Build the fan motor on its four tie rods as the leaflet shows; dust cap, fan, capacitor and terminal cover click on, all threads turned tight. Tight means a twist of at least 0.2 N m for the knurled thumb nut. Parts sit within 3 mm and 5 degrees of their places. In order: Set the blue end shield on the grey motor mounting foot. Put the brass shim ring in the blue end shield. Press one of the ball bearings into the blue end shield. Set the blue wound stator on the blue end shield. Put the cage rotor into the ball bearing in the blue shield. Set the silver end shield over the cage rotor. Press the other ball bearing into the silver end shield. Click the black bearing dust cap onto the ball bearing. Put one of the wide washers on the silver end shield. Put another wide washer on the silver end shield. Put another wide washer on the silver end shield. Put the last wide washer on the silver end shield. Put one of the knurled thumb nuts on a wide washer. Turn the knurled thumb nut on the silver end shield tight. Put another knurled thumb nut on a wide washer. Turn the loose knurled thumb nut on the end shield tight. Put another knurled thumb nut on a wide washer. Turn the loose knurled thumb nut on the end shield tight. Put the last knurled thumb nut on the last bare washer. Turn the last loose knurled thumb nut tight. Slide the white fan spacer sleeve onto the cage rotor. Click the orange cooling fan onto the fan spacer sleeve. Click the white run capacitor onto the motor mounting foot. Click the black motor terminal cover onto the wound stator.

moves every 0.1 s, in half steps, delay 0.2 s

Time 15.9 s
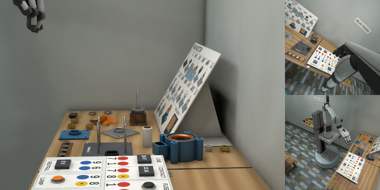C511 R426507482500600500600499496136t521485675i530648677m506649678r482650673l460647646e310448540

hold
B504498500
B516494500
B531490500
R507502497 B544485500
B550482500
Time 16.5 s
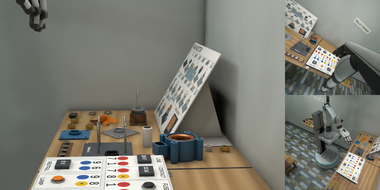C511 R429506481501600500600499496136t521484675i530648677m506649678r482650673l460647646e312448539

B552481499
B549483499
B541486500
B529490500
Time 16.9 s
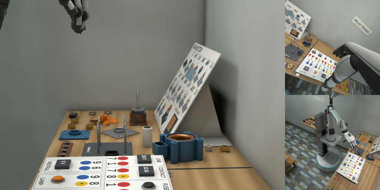C511 R451507472500600500600500496136t521484675i530648677m506649678r482650673l460647646e332448531

B513495500
hold
hold
hold
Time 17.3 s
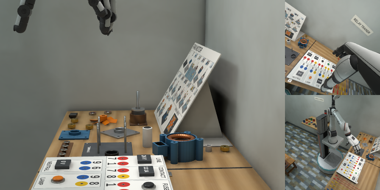C511 R462507468500600500600500496136t521484675i530649677m506649678r482650673l460647646e345448525

hold
hold
hold
hold
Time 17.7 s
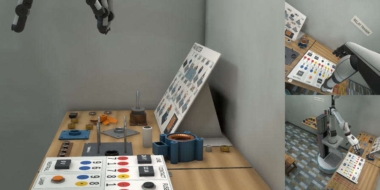C511 R461507468500600500600500496136t521484675i530649677m506649678r482650673l460647646e345448526

R500502500
R500508500e500510500
R500520500e500522500
R497534501e500536500
R498544499e500542500
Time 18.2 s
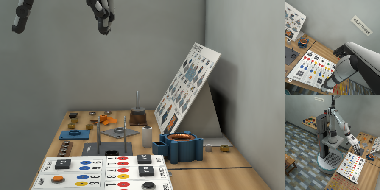C511 R461507468500600500600500496136t521484675i530649677m506649678r482650673l460647646e345448526

R500554500e500544500
R500552500e500542500
R500544500e500542500
R498538499e500542500
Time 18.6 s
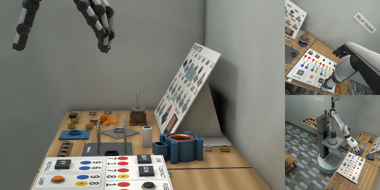C511 R461517468500600500600500496136t521484675i530649677m506649678r482650673l460647646e345457526

R497540501e500542500
R499540502e500542500
R500540500e500542500
R500540500e500542500
